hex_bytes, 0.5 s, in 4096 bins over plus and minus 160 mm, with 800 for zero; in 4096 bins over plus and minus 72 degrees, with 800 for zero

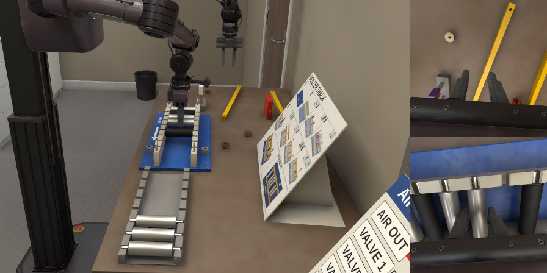R -69 531 1286, -1 100 0, -1 0 -100, 33. L 112 429 1703, 0 100 0, 100 0 -1, 32. Base. Camera 573, 1 42 91, 100 -3 0

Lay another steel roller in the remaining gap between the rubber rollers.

7E2B6D5D17FD7FD7FFAA1800800800800800800B5B800800800
